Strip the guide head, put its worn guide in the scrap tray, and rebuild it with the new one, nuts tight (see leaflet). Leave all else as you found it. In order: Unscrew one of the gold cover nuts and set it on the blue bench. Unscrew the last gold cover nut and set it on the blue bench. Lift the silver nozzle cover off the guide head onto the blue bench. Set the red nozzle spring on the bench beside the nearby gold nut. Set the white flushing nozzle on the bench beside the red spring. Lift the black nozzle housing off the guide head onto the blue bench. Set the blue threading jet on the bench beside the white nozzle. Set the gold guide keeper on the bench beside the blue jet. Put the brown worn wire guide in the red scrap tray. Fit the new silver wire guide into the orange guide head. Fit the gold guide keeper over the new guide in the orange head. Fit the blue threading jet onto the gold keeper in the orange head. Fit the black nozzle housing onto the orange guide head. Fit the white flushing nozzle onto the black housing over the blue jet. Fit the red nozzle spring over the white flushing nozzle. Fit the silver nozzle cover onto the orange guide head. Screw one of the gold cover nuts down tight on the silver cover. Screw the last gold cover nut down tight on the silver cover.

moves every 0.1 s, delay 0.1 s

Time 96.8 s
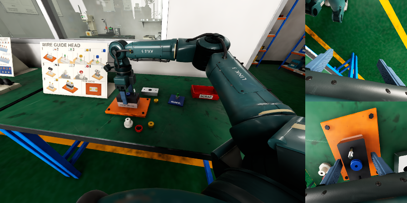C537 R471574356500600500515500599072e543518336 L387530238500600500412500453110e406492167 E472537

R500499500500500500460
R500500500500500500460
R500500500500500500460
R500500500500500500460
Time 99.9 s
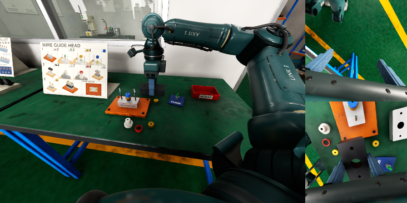C537 R503558346499600501515499599052e574513330 L387531238501600500412500453110e406492167 E472537

R520545493e522520497
R513547495e515521500
R507541497e508516501
R503532499e504510501
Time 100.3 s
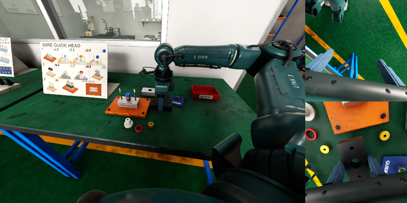C537 R511577343500600500515500599052e584521328 L387531238500600500412500453110e406492167 E472537

R501521500
R500513500
R500506500
R500503499500500500520
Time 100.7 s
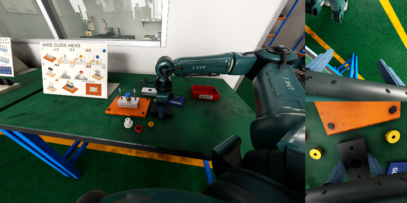C537 R511585343500600500515500599052e585525329 L387531238500600500412500453110e406492167 E472537

hold
hold
hold
hold
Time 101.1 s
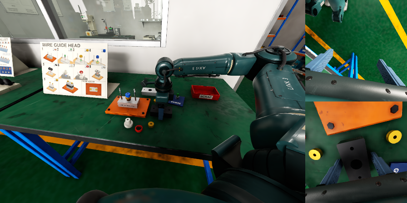C537 R511585343500600501515499599072e585525329 L387531238500600500412500453110e406492167 E472537

hold
R498485501
R495469502
R488458504
R481457506500500500470
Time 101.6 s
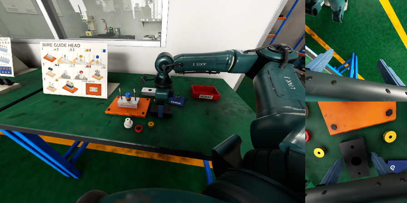C537 R510582343500600500515500599072e584523329 L387531238500600500412500453110e406492167 E472537

R472461509
R465468511
R458475513e457481507
R455481514e453483505
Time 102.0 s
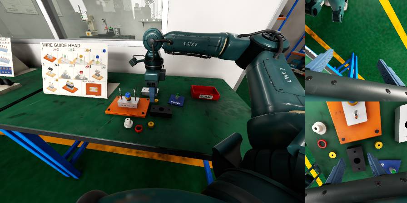C537 R501565346500600500515500599056e573516331 L387531238500600500412500453110e406492167 E472537

R453487515
R453492515
R457496514
R465499511
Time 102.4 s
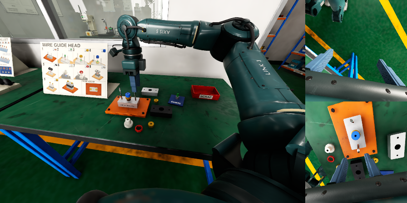C537 R480557353500600499515501599042e552510333 L387530238500600500412500453110e406492167 E472537

R479500507
hold
hold
R501500500501500500500
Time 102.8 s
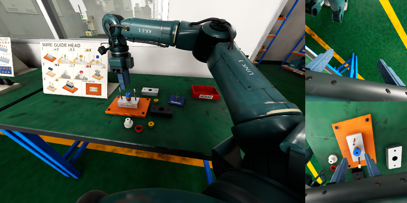C537 R470556355500600499515501599042e541511333 L387531238500600500412500453110e406492167 E472537

R500502500
R501511501
R502521501
R502526501
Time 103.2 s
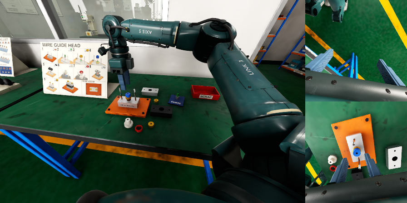C537 R470558356500600500515500599042e542511333 L387531238500600500412500453110e406492167 E472537

R501526500
R500520500
R500513500
R500506500
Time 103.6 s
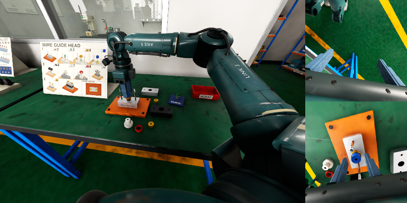C537 R471568356500600500515500599042e543516335 L387530238500600500412500453110e406492167 E472537

hold
hold
R500500500500500500460
R500500500500500500460
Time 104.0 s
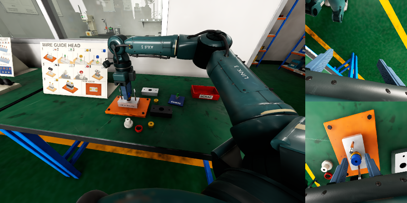C537 R471570356500600500515500599041e543516335 L387531238500600500412500453110e406492167 E472537

R500500500500500500463
hold
hold
hold
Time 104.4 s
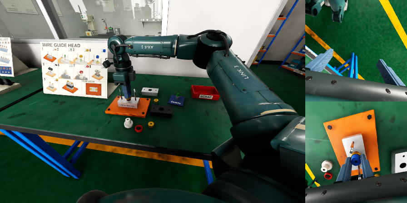C537 R471570356500600500515500599023e543516335 L387530238500600500412500453110e406492167 E472537

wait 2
R500497500
R500493500
R500491500
R500491500
R500494500
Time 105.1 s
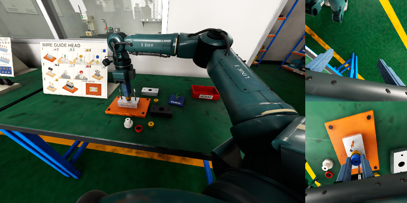C537 R471567356500600500515500599023e543515335 L387530238500600500412500453110e406492167 E472537

hold
hold
hold
R498497491
R495493481
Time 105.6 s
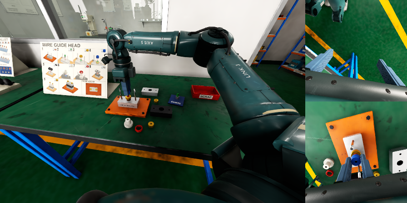C537 R471566356500600500515500599023e543515335 L387530238500600500412500453110e406492167 E472537

R491493465e498488495
R488497454
R487504449
R487512450
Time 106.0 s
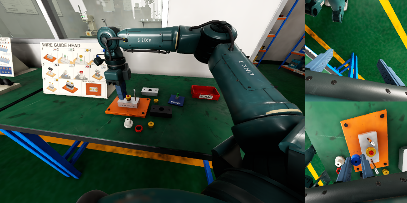C537 R468564345500600501515499599023e542511333 L387531238500600500412500453110e406492167 E472537

R489527459
R493539470
R497542483
R498538492
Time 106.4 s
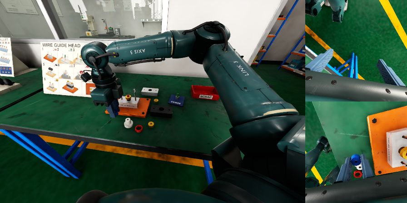C537 R463572327500600501515499599023e537512333 L387531238500600500412500453110e406492167 E472537

R499527498
R500516499
R501507500
R500502500500500500519
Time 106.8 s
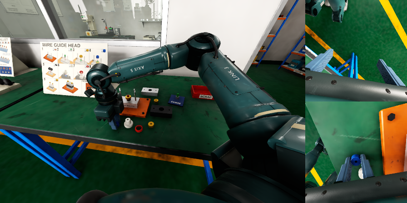C537 R462586323500600500515500599023e535518335 L387531238500600500412500453110e406492167 E472537

hold
hold
hold
hold
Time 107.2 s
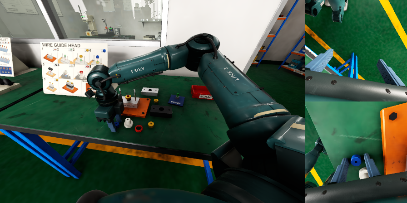C537 R462586323500600501514500599042e535518335 L387531238500600500412500453110e406492167 E472537

hold
R501484502e503490497
R501467505e506483495
R502454511e508481494
R504453518500500500504e509484494
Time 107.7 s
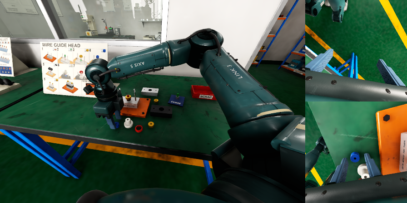C537 R463580324500600501515499599042e536514334 L387531238500600500412500453110e406492167 E472537

R506456529e510487495
R509463537
R511473544
R512482549
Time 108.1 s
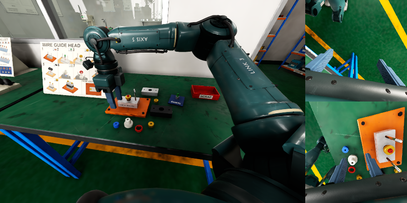C537 R465562335500600500514500599046e540509332 L387530238500600500412500453110e406492167 E472537

R511491546
R509496538
R505499522
hold
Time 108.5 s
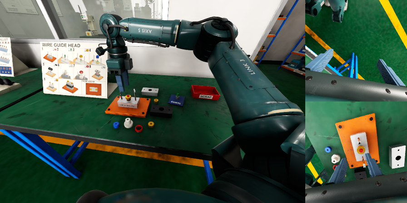C537 R469556352500600500515500599046e541510333 L387530238500600500412500453110e406492167 E472537

hold
hold
hold
R501512500
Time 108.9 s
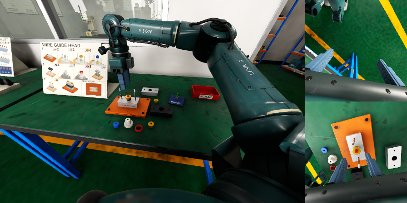C537 R470556356500600500515500599046e541511333 L387530238500600500412500453110e406492167 E472537

R501525500
R501533501
R501531500
R501525500
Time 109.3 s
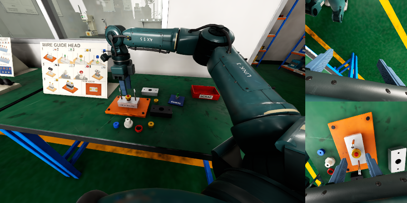C537 R471565356500600500515500599046e542514334 L387530238500600500412500453110e406492167 E472537

R500517500
R500508500
hold
hold
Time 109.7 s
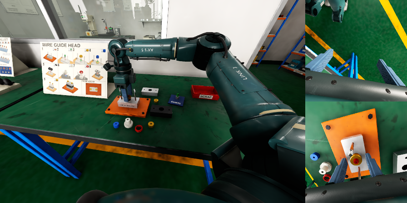C537 R471572356500600500515500599046e543518336 L387530238500600500412500453110e406492167 E472537

R500499500500500500460
R500500500500500500460
R500500500500500500460
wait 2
R500500500500500500460
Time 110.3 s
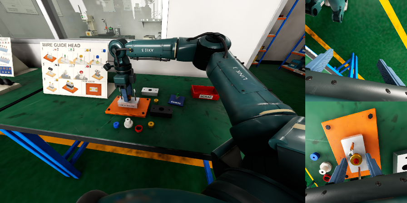C537 R471572356500600500515500599042e543518336 L387530238500600500412500453110e406492167 E472537

R500500500500500500467
hold
hold
hold
R500494500
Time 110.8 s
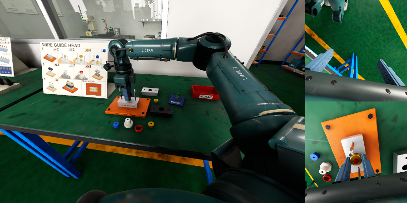C537 R471572356500600500515500599027e543518336 L387530238500600500412500453110e406492167 E472537

R500489500
R499485500
R500485500
R500490500
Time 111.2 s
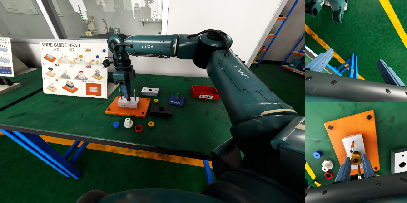C537 R471568356500600500515500599027e543516335 L387530238500600500412500453110e406492167 E472537

hold
hold
hold
R496493494e498493497
R491487487
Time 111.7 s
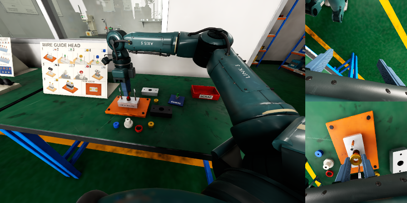C537 R471566356500600500515500599027e543515335 L387530238500600500412500453110e406492167 E472537

R483486475
R477492465
R473498458
R472503457
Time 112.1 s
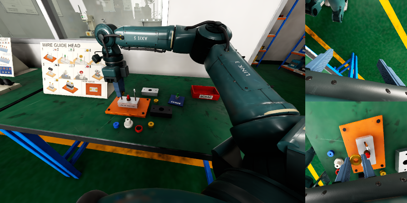C537 R464562346500600500515500599027e538511333 L387531238500600500412500453110e406492167 E472537

R475513461
R479525467
R484537476e484511500
R489543484e488512501
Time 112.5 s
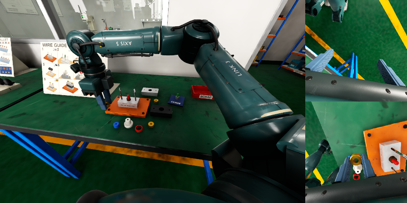C537 R455565331500600501515499599027e529512331 L387531238500600500412500453110e406492167 E472537

R495540491e493514503
R498532496
R500522499
R500514500
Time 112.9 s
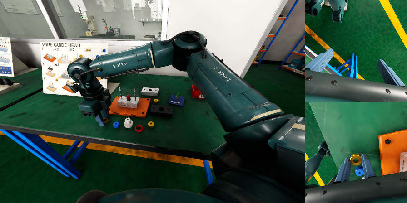C537 R451583325500600500515500599027e525517332 L387530238500600500412500453110e406492167 E472537

hold
R500503501500500500519
hold
hold
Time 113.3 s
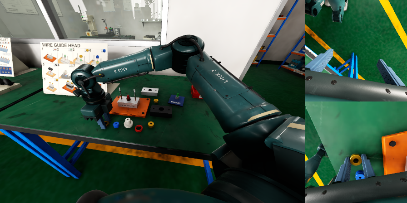C537 R450586325500600500515500599027e524519332 L387530238500600500412500453110e406492167 E472537

hold
hold
hold
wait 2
R501485498
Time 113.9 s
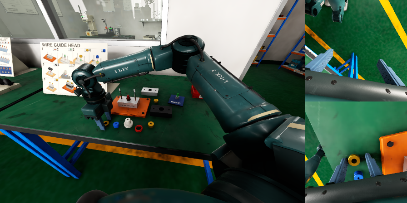C537 R451586326500600501515499599045e524519332 L387530238500600500412500453110e406492167 E472537

R502467501
R506452510
R511450518500500500484
R518455528
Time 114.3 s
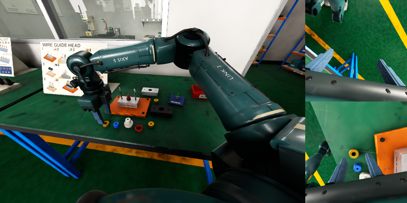C537 R452575327500600500515500599046e527514331 L387530238501600500412500453110e406492167 E472537

R523464535
R527474542
R528483544
R527491542500500500500e518500503
